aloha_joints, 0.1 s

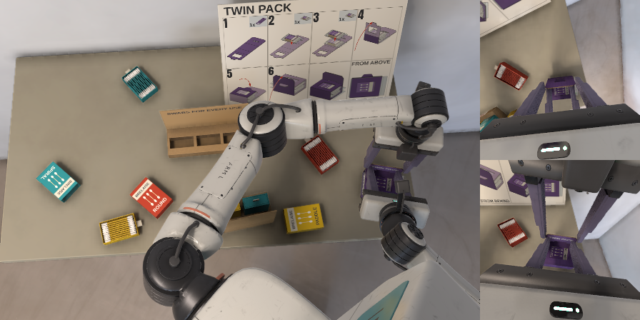R joints 65 19 -87 106 -153 67 -117, 516 71 54, 61 37 -71, 52 -85 0, 52. L joints 76 15 -71 66 -103 99 81, 537 82 69, -9 -5 -99, 53 -85 -1, 79. Torso joints 358. Base. Camera 71 115 1147, 22 20 -95, 65 -76 -1
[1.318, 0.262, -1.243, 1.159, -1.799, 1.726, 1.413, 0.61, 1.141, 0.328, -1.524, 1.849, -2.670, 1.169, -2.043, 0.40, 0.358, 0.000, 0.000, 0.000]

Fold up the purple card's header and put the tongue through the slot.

[1.315, 0.261, -1.243, 1.156, -1.796, 1.724, 1.409, 0.57, 1.139, 0.327, -1.526, 1.840, -2.671, 1.162, -2.045, 0.40, 0.358, 0.000, 0.000, 0.000]
